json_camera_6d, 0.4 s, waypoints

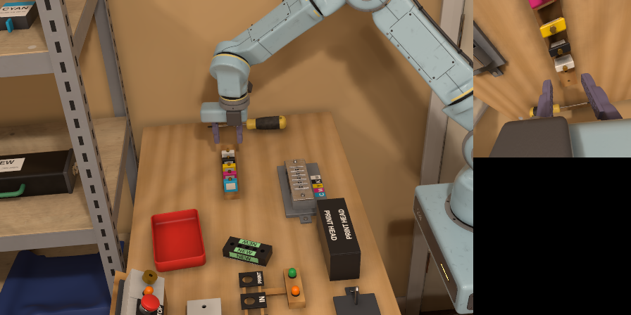R 1 -47 1501, 6 81 58, -100 1 10, 42. Base. Camera 1755, -7 -82 -57
{"arm": {"position": [0.001, -0.047, 1.501], "rotation": [-0.074, 0.582, -0.810, -0.995, 0.008, 0.097], "gripper": 0.042}, "base": [0.000, 0.000, 0.000]}

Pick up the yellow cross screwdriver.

{"arm": {"position": [0.028, -0.080, 1.527], "rotation": [-0.762, 0.416, -0.496, -0.643, -0.406, 0.649], "gripper": 0.049}, "base": [0.000, 0.000, 0.000]}
